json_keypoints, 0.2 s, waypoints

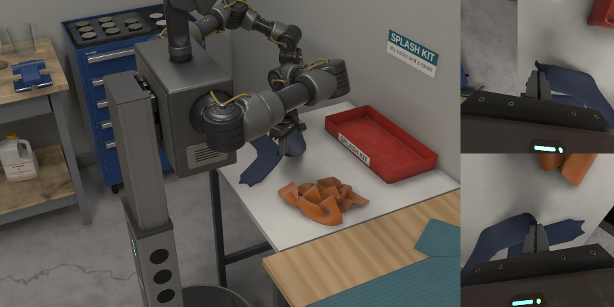R 402 64 936, 0 1 -100, -86 -51 0, 2. L 580 355 935, 1 0 -100, -8 -100 0, 3. Base. Camera -326 -1337 1990, 29 78 -56, 92 -38 -5
{"right": {"points": [401.4, 63.3, 1056.3, 411.1, 69.8, 936.4, 391.9, 58.4, 936.3]}, "left": {"points": [579.7, 354.7, 1054.5, 579.4, 343.5, 934.5, 581.3, 365.9, 934.5]}, "base": [0.0, 0.0, 0.000]}

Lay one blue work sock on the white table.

{"right": {"points": [370.5, 53.8, 1085.1, 379.1, 60.2, 965.2, 362.2, 48.9, 965.1]}, "left": {"points": [535.1, 352.3, 1084.2, 534.3, 342.3, 964.2, 534.9, 362.3, 964.2]}, "base": [0.1, 0.0, 0.000]}
